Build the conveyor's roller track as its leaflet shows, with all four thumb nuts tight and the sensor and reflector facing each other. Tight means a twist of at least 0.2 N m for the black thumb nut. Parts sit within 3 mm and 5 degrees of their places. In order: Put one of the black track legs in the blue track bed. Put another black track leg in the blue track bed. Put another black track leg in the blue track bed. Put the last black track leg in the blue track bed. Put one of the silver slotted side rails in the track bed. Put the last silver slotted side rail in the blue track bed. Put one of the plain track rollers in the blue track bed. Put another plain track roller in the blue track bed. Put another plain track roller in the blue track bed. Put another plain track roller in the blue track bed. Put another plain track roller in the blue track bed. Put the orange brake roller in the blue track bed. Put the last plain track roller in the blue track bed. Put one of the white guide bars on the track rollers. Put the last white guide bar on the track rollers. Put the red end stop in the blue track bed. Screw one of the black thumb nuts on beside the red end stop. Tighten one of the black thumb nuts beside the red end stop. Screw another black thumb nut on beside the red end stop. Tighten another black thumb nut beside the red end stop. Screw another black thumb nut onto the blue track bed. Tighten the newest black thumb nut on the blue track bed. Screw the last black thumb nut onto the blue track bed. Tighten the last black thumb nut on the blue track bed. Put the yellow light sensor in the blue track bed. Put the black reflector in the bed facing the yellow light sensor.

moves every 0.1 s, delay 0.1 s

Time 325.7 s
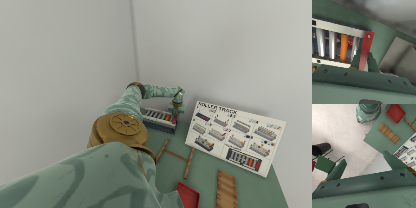C532 R588526216500600500468500595110e574494149 L535628404502600507593501464021e476554364 E572532

L502499499
L500499500
L499499501
L499500501500503500500
L500500500500504500500
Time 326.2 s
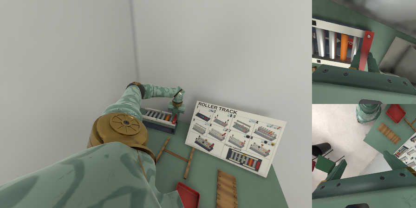C532 R588526216500600500468500595110e574494149 L535628404502600507593500463021e475554364 E572532

L501500499500499500500
L501500499500495499500
L500499499500497499500
L500499499500501500500
L500499500500502500500
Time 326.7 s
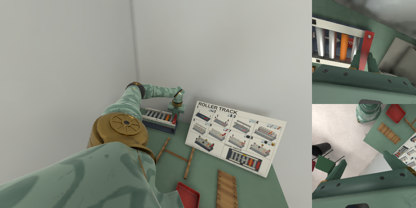C532 R588526216500600500468501595110e574494149 L535628404503600507594500465021e475554364 E572532

L500499500500501500500
hold
hold
L500501500
L500502500
hold
